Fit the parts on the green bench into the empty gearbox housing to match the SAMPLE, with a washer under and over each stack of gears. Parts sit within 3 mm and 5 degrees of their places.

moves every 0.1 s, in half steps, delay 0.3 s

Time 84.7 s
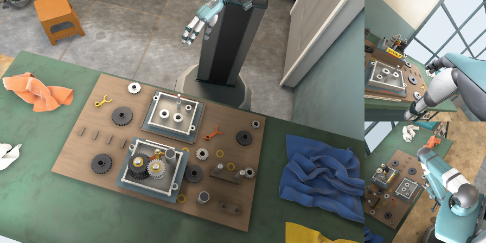C566 R516658392470588464437454438096t515488623i521606624m504606625e504562385

hold
B502500494
B507500479
B514500460
B519499445
R497502497 B521499441
B519499446
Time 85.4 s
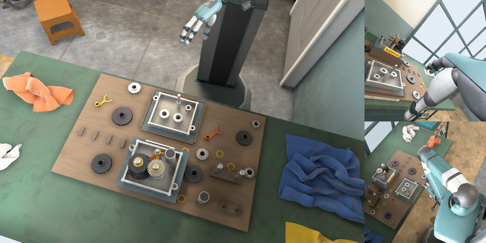C566 R514658392469588465435453440096t515488623i521606624m504606625e502562385

B514499461
R502498502 B507500480
hold
hold
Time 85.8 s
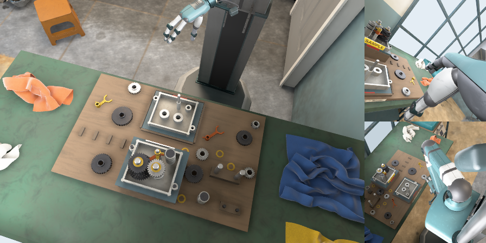C566 R501659393464589470426454451096t515488623i521606624m504606625e489562388

R502500500
hold
hold
hold
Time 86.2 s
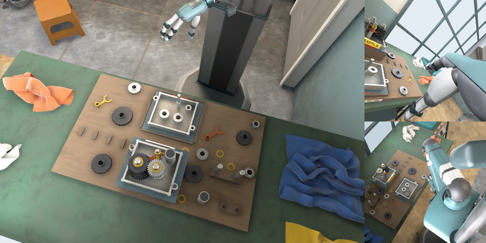C566 R500658394463588471425454452096t515488623i521606624m504606625e486562389

hold
hold
R495500495
R488502489502498498500
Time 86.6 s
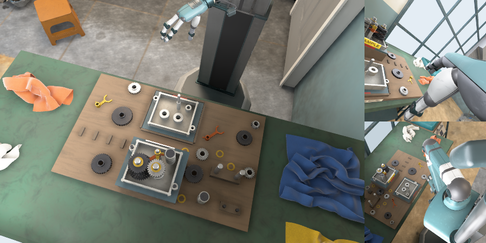C566 R500658393464588471426454452096t515488623i521606624m504606625e487562389

R482504481505498497500
R473504473508496494500
R465502465508496492500
R457498455510494492500
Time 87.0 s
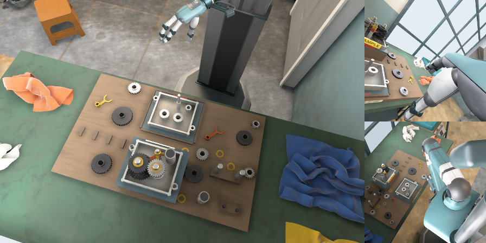C566 R498659392464589471426455451096t515488623i521606624m504606625e487561389

R452492448510494490500
R449484443513492489500
R448474439515492487500
R449464435515490487500
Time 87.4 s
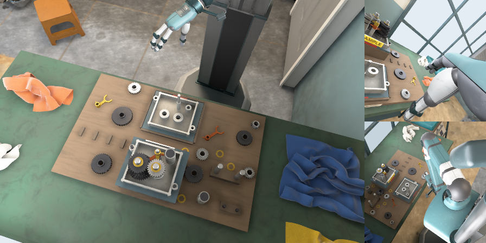C566 R491659384470592476425461446096t515488623i521606624m504606625e487549387

R452452432515490487500
R458438433518490486500
R464426434518488486500
R471412438518488486500
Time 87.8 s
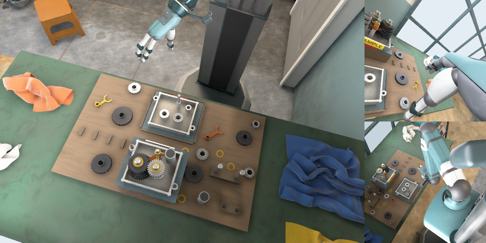C566 R482655374478596483426472439096t515488623i521606624m504606625e491528386

R482402445518488486500
R490394453520488486500
R501390461520488486500
R509386469518490486500
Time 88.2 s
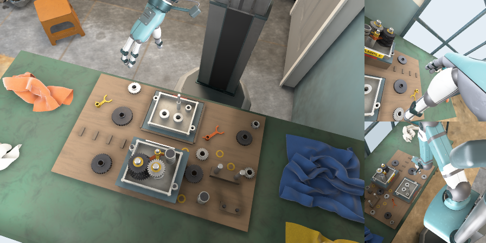C566 R474638359490599495429489430096t515488623i521606624m504606625e501504389

R517384477517490488500
R524388487515490489500
R526396496515490489500
R529404500513492489500
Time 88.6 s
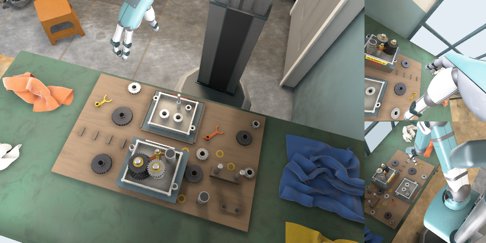C566 R475615352499600507435505424096t515488623i521606624m504606625e516484398

R528416504512492491500
R525430506510494492500
R523444507508496494500
R517460506505496495500
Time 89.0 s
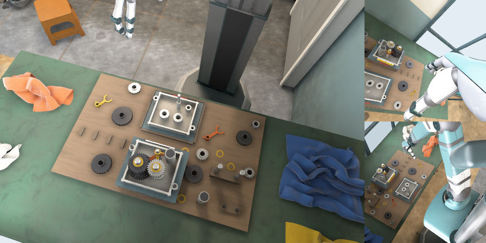C566 R480594352505599516441516421096t515488623i521606624m504606625e530472410

R509476504505498497500
R504490501
hold
R500502498500500500500
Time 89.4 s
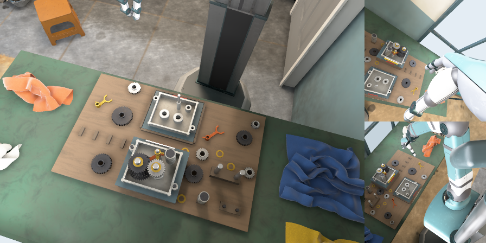C566 R484584354507597521444522420096t515488623i521606624m504606625e537468417

hold
hold
R500504502
R500514502e500514500
R500526500e500526500
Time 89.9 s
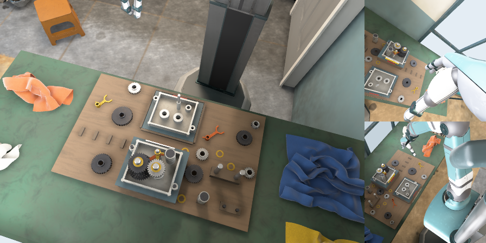C566 R485583354508597522444523420096t515488623i521606624m504606625e538468418

R500536500e500538500
R500544500e498542498
R500552500e497546495
R498550500e497546495
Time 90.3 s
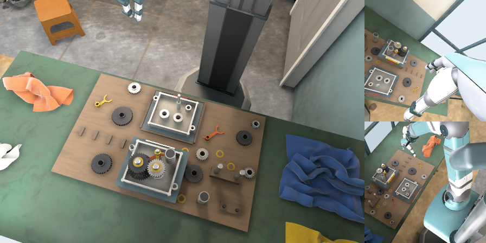C566 R485586354508597522444523420096t515488623i521606624m504606625e537470417

R498546500e498544498
R500542500e500544500
R502544500e500544500
R500542500e502544500
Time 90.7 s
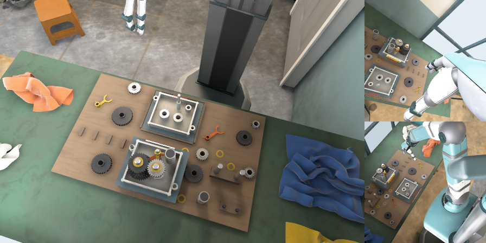C566 R485596354508597522444523420096t515488623i521606624m504606625e537479417

R500542500e500544500
R500544500e500544500
R500542500e500544500
R500542500e500544500
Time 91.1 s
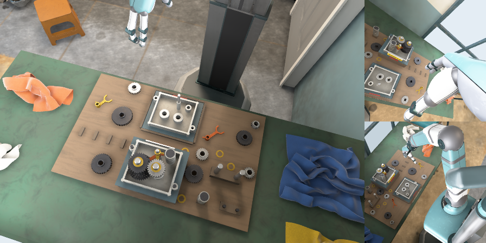C566 R485605354508597522444523420096t515488623i521606624m504606625e537488417

R500542500e500544500
R500544500e500544500
R500544500e500544500
R500542500e500544500
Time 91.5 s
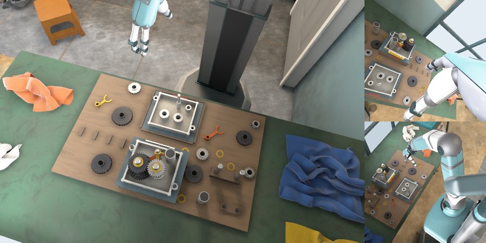C566 R485614354508597522444523420096t515488623i521606624m504606625e537497417

R500542500e500544500
R500544500e500544500
R500544500e500544500
R500536500e503542505
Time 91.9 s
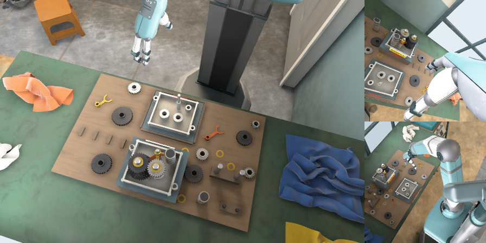C566 R485623354508597522444523420096t515488623i521606624m504606625e537506417

R500526500e506536508
Re505520505
R500504500
hold
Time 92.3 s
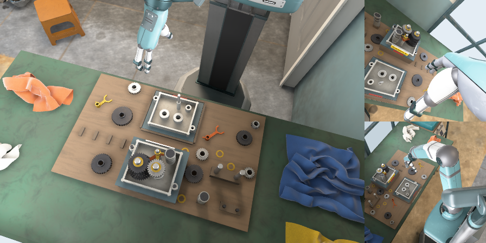C566 R485630354508597522444523420096t515488623i521606624m504606625e537515417

hold
hold
hold
hold
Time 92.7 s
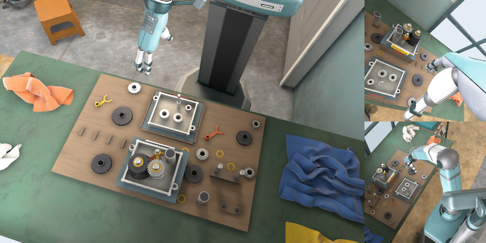C566 R485633354508597522444523420096t515488623i521606624m504606625e538517418

Ri501500500
Ri502500500m501500500
Rm502500500
Ri502500500m502500500
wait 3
R500500498t500501500i500499500m500499500
R509498486498496502500t500511501i500485501m500488500
R519500470495492503500t500512501i500485501
R534522448493488505500t500515501i500487500m500488500
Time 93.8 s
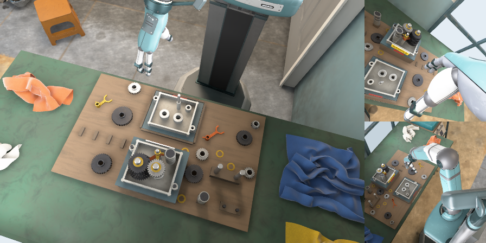C566 R485633354508597522444523420096t515488623i524605624m506606625e538517418

R547550431488484506500t500513500i500489500m500488500
R553566422484482509500t500512500i500495500m500488500
R555570420479484510500t500505500i500495500m500490500
R555570422477486509500t500504500i500496500
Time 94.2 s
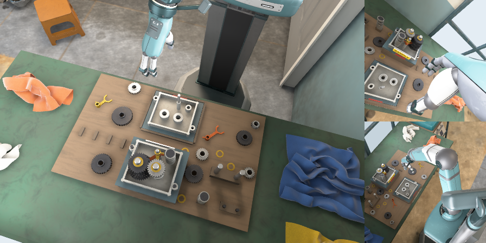C566 R487633350506598520447520418080t515499624i524591625m506596625e538518415

R557572423475486509500t500504500i500497500m500499500
R555572420473486508500t501515499i499493500m500495499
R555572420473486508500t500504500i500497500m500497500
R555572422474488506500t500497500i500501500m501500500
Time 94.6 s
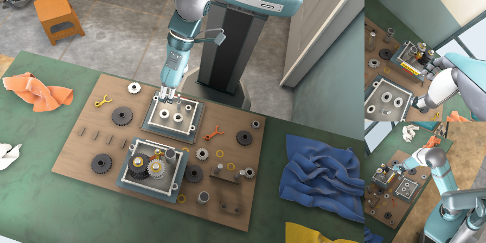C566 R498648332498600508457506410057t515510624i524583625m506582625e535524402

R554572424474488504500t499493500m500502500
R552576426475490502500i500502500m500502500
R549578427477490503500
R546580435481490502500
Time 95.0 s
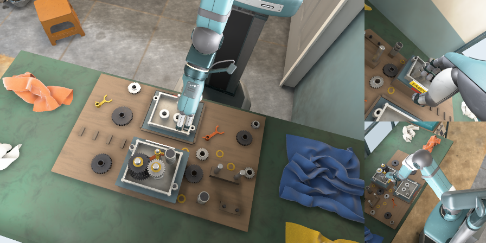C566 R508662316492599490466488407047t516517624i524579625m506579625e534534386

R539580445483492502500
R524570467
R511556486494498501500
R505532497
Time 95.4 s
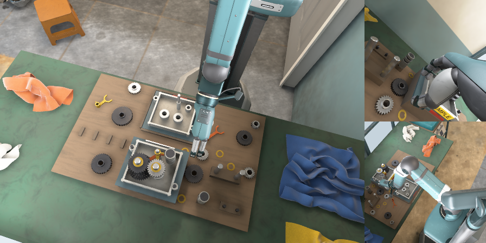C566 R517678301492597476473474407053t515513624i524581625m506581625e535551370

hold
hold
hold
R498520500
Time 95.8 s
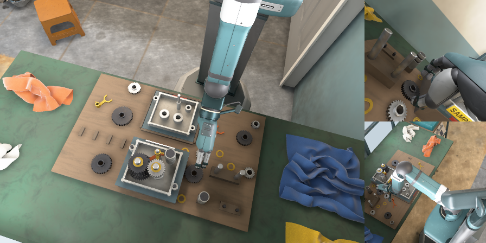C566 R520689296492595471475469408053t515513624i524581625m506581625e535563363

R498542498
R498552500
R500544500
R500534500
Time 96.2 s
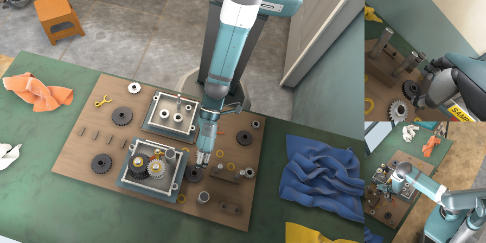C566 R520690296492595470475469408053t515513624i524581625m506581625e535564362

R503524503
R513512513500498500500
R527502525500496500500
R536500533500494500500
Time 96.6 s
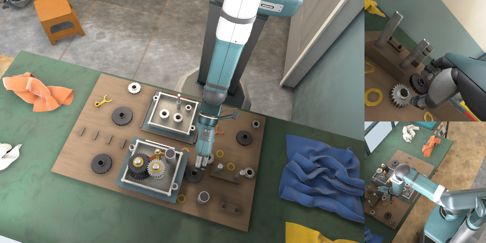C566 R520699296492595470475469408053t515513624i524581625m506581625e534573359

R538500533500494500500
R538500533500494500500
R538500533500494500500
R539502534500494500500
